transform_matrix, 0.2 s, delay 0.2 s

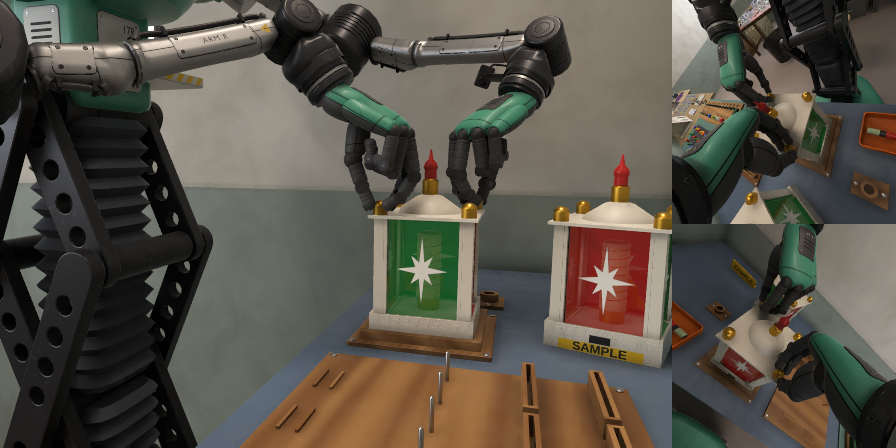R 371 25 975, 0 1 -100, 99 14 0, 8, tips 9 35 123, 24 59 125, 6 57 124, -10 40 59, -21 40 53. L 477 130 975, 2 0 -100, 70 71 1, 7, tips 21 -36 124, 23 -60 125, 6 -57 124, -10 -42 56, -22 -41 51. Base. Camera 523 -604 1028, -31 94 -13, 95 31 0
right matrix: -0.135 0.991 0.003 0.371 0.991 0.135 0.007 0.025 0.006 0.004 -1.000 0.975; gripper: 0.008; thumb: 0.009 0.035 0.123; index: 0.024 0.059 0.125; middle: 0.006 0.057 0.124; ring: -0.010 0.040 0.059; little: -0.021 0.040 0.053
left matrix: -0.713 0.701 0.015 0.477 0.701 0.713 0.002 0.130 -0.010 0.012 -1.000 0.975; gripper: 0.007; thumb: 0.021 -0.036 0.124; index: 0.023 -0.060 0.125; middle: 0.006 -0.057 0.124; ring: -0.010 -0.042 0.056; little: -0.022 -0.041 0.051
base: 0.000 0.000 0.000

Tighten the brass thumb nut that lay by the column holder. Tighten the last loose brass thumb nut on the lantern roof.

right matrix: -0.479 0.878 -0.007 0.371 0.878 0.479 0.002 0.025 0.005 -0.005 -1.000 0.974; gripper: 0.013; thumb: 0.012 0.035 0.123; index: 0.023 0.062 0.125; middle: 0.006 0.060 0.124; ring: -0.010 0.040 0.063; little: -0.021 0.040 0.057
left matrix: -0.713 0.701 0.013 0.476 0.701 0.713 0.003 0.130 -0.007 0.011 -1.000 0.975; gripper: 0.000; thumb: 0.013 -0.055 0.116; index: 0.022 -0.048 0.121; middle: 0.006 -0.050 0.121; ring: -0.011 -0.042 0.056; little: -0.021 -0.041 0.051
